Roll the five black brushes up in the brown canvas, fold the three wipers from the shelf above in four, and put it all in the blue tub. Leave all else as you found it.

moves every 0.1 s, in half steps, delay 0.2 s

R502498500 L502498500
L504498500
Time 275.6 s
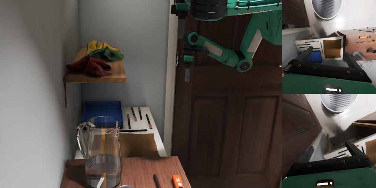C517 R565601647500600500484500401110e646580679 L543535565500600501483501401110e550499473

L507500505502500498500
L511502509506500497500
L518504516509500493500e500504500
L525506523513500489500e502504496
L531504530518498486500e502504498
L538504535520498482500e502508498
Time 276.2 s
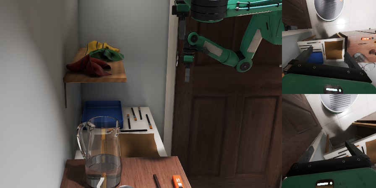C517 R566601647500600500484500401110e646581679 L545536567504600504483505402110e551500473

L543502541525498479500e505516495
L549496548527494475500e505516493
L554492551530492471500e505514495
L558486553532490468500e507518491
L558476557534488464500e507518491
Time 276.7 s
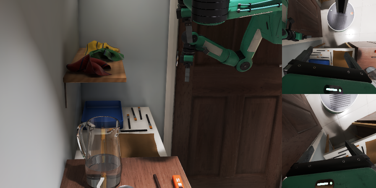C517 R565601647500600500484500401110e646580679 L555537578521595525489528405110e551502472

L555466559537484460500e507516493
L551458560537480456500e509522491
L545448560538476454500e511526491
L536438557538472450500e511522489
L524432555537468446500e511524489
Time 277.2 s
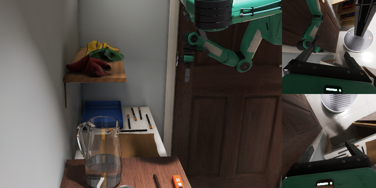C517 R565601647500600500484500401110e646580679 L570530593545569557517556419110e553506470

L504428549533466443500e511526491
L485428543531462441500e511522489
L468434536530456437500e514524488
L450444528526452435500e516528488
L433456518522450434500e517532490
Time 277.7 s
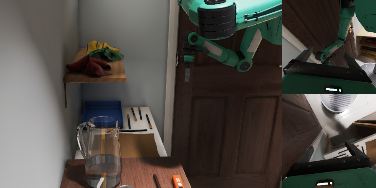C517 R566601647500600500484500401110e646580679 L573512607545521586568555451110e556512468

L418472509516450429500e515528490
L413490500513450425500
L412510494509448423500
L415526486506450416500
L424542477504452412500e510524499
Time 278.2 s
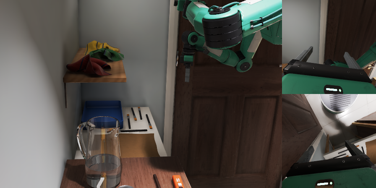C517 R566601647500600500484500401110e646580679 L554502612502488599600501498110e560518465

L439556473505454410500e510528503
L451570468505454408500e507528507
L470580464505454408500e507526509
L487586460505454410500e505524509
L503590456502454412500
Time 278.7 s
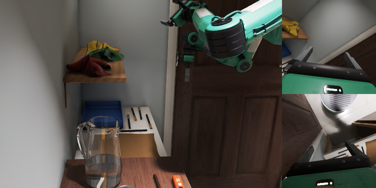C517 R565601647500600500484500401110e646580679 L534516605453505588559428536110e563525464

L520594452498454417500
L534588448493456425500
L547584445490458430500
L555576444487460438500e503514508
L559568443484460444500e501512508
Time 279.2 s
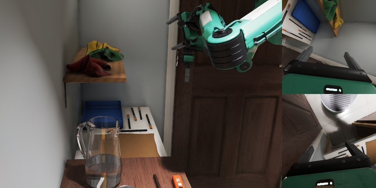C517 R565601647500600500484500401110e646580679 L536541593442551563471414543110e565532467

L561558443482462450500
L563548443481466455500
L561538445480470461500
L558530448480474467500
L552522452479478473500
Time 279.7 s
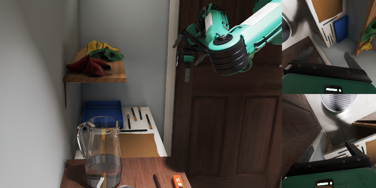C517 R565601647500600500484500401110e646580679 L552559577459584535420448532110e566536468

L546514455480480478500e505512511
L539508462482484482500
L534506468486488486500
L527504475487490490500
L520502480491492493500
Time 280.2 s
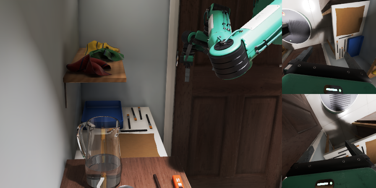C517 R565601647500600500484500401110e646580679 L565565564477597511405475520110e568539469

L512500487495496495500
L507500493496498498500
hold
hold
hold
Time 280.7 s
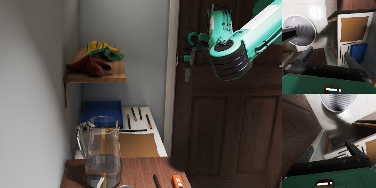C517 R565601647500600500484500401110e646580679 L569566559483598503403483516110e568540470

hold
hold
L504496500
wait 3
B502502503
B511507512
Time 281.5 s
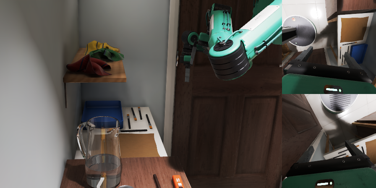C517 R565601647500600500484500401110e646580679 L570565559483598503403483516110e568540470

B523515524
B534523536
B542529544
B547532550
B546531550
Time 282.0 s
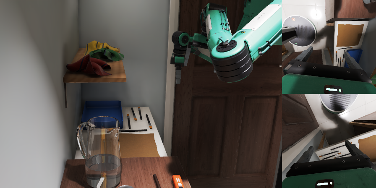C517 R548601633500600499492499400110e629580672 L560565546482598501402482508110e566540459

B542529547
B535525539
B525517527
B513509514
hold
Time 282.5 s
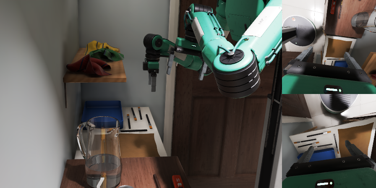C517 R515601598500600500509500400110e588580651 L541566514483599499402483491110e562540429

L507496511
hold
hold
hold
hold
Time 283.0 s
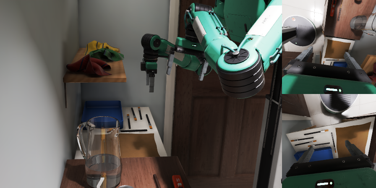C517 R514601596500600500511500401110e583580648 L541565512483598498402482490110e562540425

hold
hold
hold
hold
R500504500 L500504500
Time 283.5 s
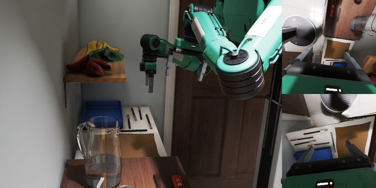C517 R513601595500600500511500401110e582580647 L541565512483598498402483490110e562540425

R500514500e496514498 L502514500e500514500
R502526500e496530498 L502526500e498530500
R504538500e498540500 L502538500e500540500
R502548500e500542500 L502548500e504542498
R502548500e500542500 L504548500e504544498
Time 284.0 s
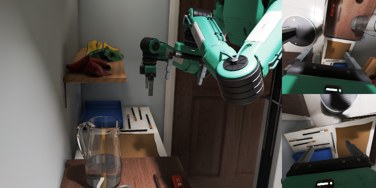C517 R513606595500600500511500401110e582584647 L540570512483599498402483490110e563543425

R502540500e498540498 L504540500e502540500
R502536500e498540498 L502538500e500538500
R502538500e498540500 L502538500e500538500
R502538500e496540500 L502538500e500540500
R502538500e498540500 L502538500e500540500
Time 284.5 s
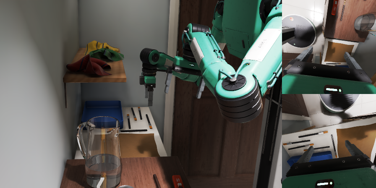C517 R513618595500600500510500401110e583595647 L541583512483598498402483490110e563555425

R502538500e498540498 L502538500e500540500
R502538500e498540498 L502538500e500538500
R502538500e496540500 L502538500e500538500
R502532500e494540499 L502532500e498538500
R502522500e492536497 L502522500e494532501
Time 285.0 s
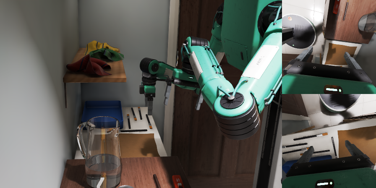C517 R513629595500600500510500401110e583606647 L540594512483598498402483490110e563566425

hold
hold
hold
hold
hold
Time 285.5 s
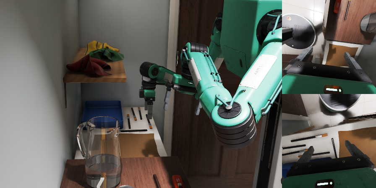C517 R513633595500600500510500401110e582613647 L540598512483598498402483490110e562572425

R494504497500500500473e489496505
R486510496500500500460e481492510
R477516493500500500460e472488513
R471522491500500500460e466484512
R461528487500500500475e466488500
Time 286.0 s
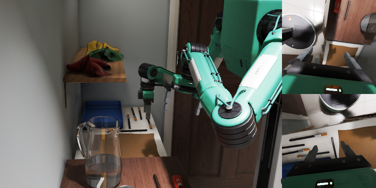C517 R511635595500600500511500401070e580612648 L541598512483599498402483490110e562572425

R455534485500500502487
R452534484
R451530486
R457524489
R463520492
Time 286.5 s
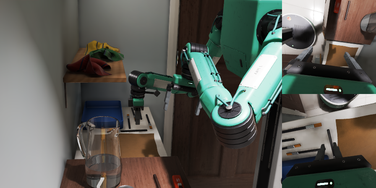C517 R499644591500600500510500401028e572609647 L540598512483598498402483490110e562572425

R472514495
R480508498
hold
R498500500500500500500
hold
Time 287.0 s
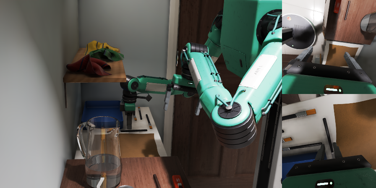C517 R490649589500600500511500401028e566608642 L540598512483598498402483490110e562572425

R502498500
hold
hold
hold
R504496500
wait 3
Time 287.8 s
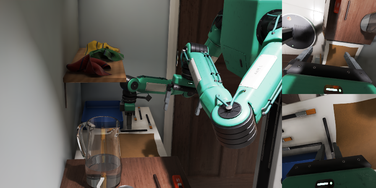C517 R491648589500600500511500401028e566608642 L540598512483599498402483490110e562572425

R500502500
R500504498
R502506496
R502508496
R500508498
R500508498
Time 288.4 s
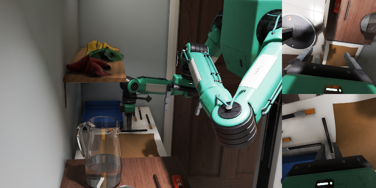C517 R491650588500600500511500401028e566609642 L540598512483598498402483490110e562572425

R502508498
R502508500
R502508500
R502510500
R502510500
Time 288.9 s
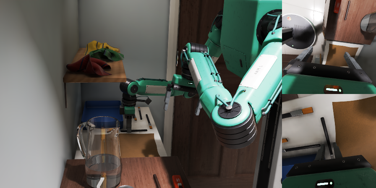C517 R490652588500600500511500401028e566609641 L540598512483598498402483490110e562572425

R502498500
hold
hold
hold
hold
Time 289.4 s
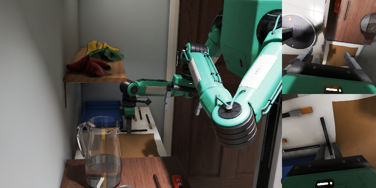C517 R490653588500600500511500401028e566609641 L540598512483599498402483490110e562572425

hold
R502498500500500500496
hold
R502498500500500500496
R502500500500500500496
R502500500500500500496
hold
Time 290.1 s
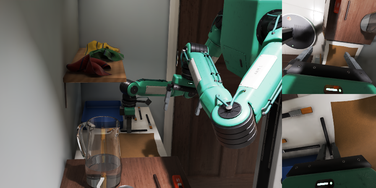C517 R490653588500600500511500401022e566609641 L540598512483598498402483490110e562572425

R500498502500500500496
hold
R502498502500500500496
hold
hold
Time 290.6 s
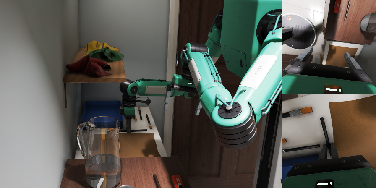C517 R490653588500600500511500401014e566609641 L540598512483598498402483490110e562572425

R502500500500500502497
R502500500500500502497
R502498500500500500497
R502498500500500500497
hold
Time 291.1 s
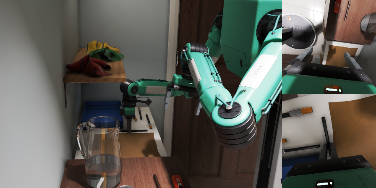C517 R490653588500600500511500401012e567609641 L541598512483598498402483490110e562572425

R502494498500498500500
R504486496500494500500
R507480495500490500500
R507478491500484500500
R508478485500478500500
R510478483500472500500
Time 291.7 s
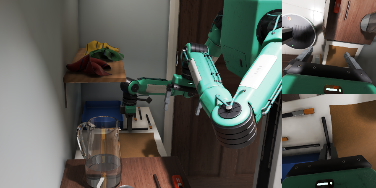C517 R491650587500600500516500401012e566609642 L540598512483598498402483490110e562572425

R508486481500468500500
R507494477500466500500
R507498475500466500500
R507498475500464500500
R507498475498464500500
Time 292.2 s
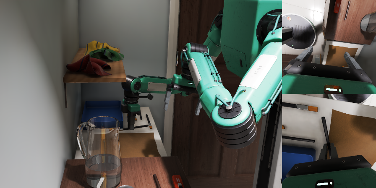C517 R493647581500600500544500410012e563607642 L540598512483598498402483490110e562572425

R507498477498464500500
R507498477500464500500
R507498475500464500500
R505498474500464500500
R505498474500464500500
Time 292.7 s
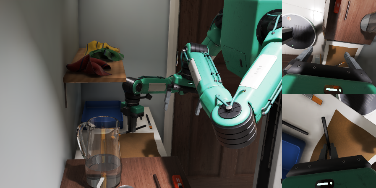C517 R495647574500600500572500430012e558605642 L540598512483598498402483490110e562572425

R507498475500464500500
R507498477500464500500
R507498477500464500500
R507498475498464500500
R507498475498464500500
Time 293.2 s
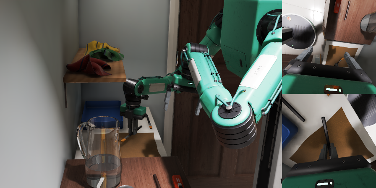C517 R496647567500600500591500459012e554602640 L540598512483598498402483490110e562572425

R505500472500466500500
R504502470500466500500
R502504468500464500500
R500506470500468500500
R499504474500474500500
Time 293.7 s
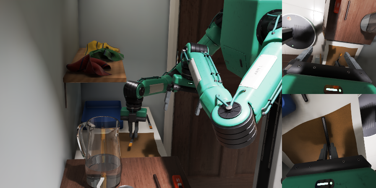C517 R497647559500600500600500492012e549600637 L540598512483598498402483490110e562572425

R500504480500478500500
R500504484498484500500
R499502492498492502500
R500500498
R502498502500500500500
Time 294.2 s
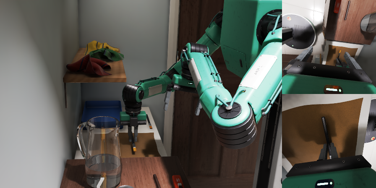C517 R496649553501600500599500514012e545598633 L540598511483598498402483490110e562572425

R502498502
hold
R496500502
R488500501500502500500
R478502501500504500500
R471504503502504500500
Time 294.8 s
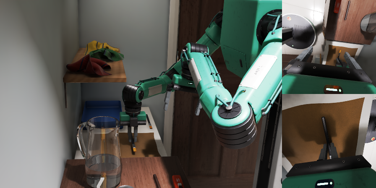C517 R496649553500600500599500514012e545598633 L541598512483598498402483490110e562572425

R476504501502504500500
R482504502
R492506503
R498504502
R502504500
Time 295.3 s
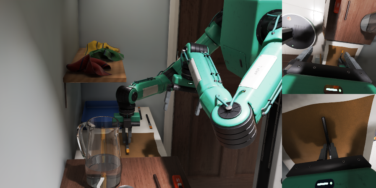C517 R489651553501600501599499511012e542597630 L540598511483599498402483490110e562572425

R502504500
hold
hold
R502498502500502500510
hold
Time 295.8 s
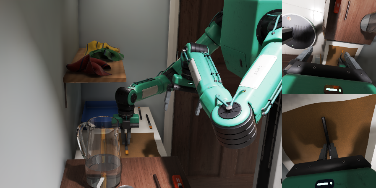C517 R489652553500600501599499511012e542597629 L540598511483598498402483490110e562572425

hold
hold
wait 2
R502492502
R502486502
R503482508
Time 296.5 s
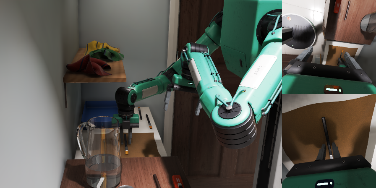C517 R489652554501600501599499510022e543597629 L540598511483598498402483490110e562572425

R506480517500500502503
R511478529
R513480544
R513484558
R516488570
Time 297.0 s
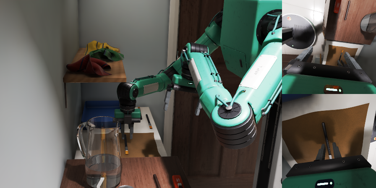C517 R490647558500600501599500510025e543596634 L540598511483599498402483490110e562572425

R515494580
R510498586500500498503
R506498589
R502498589498500500500
R498500588
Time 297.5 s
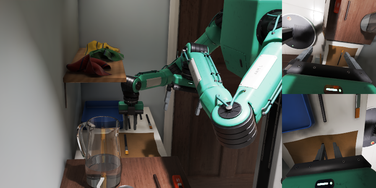C517 R493646579500600501599500510028e549594651 L541598512483598498402483490110e562572425

R494500588
R492500584
R491502579500502502500
R493504574
R502498500500500500500
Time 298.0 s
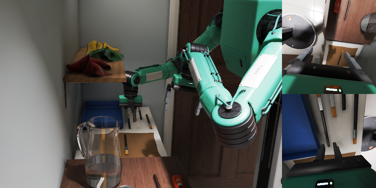C517 R491646603500600499600500510028e556589668 L540598512483599498402483490110e562572425

hold
hold
hold
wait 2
Re510520485
Re526544465
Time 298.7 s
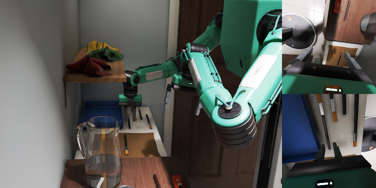C517 R491646604500600499600500510028e557588670 L540598511483598498402483490110e562572425

R502498498e534558452
Re535558444
Re536556438
Re534552434
Re533548429
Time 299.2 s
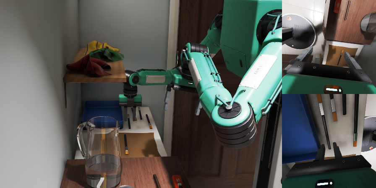C517 R491646604500600499600500510028e564599662 L540598512483598498402483490110e562572425

Re529544425
R502500498e527540421
Re524534418
Re516522435
R502498500
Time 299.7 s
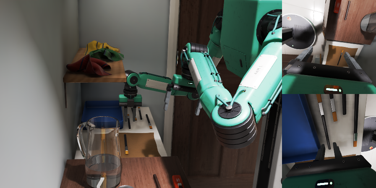C517 R491646604500600499600500509028e574612642 L540598512483599498402483490110e562572425

hold
hold
hold
R499498508
R498498518
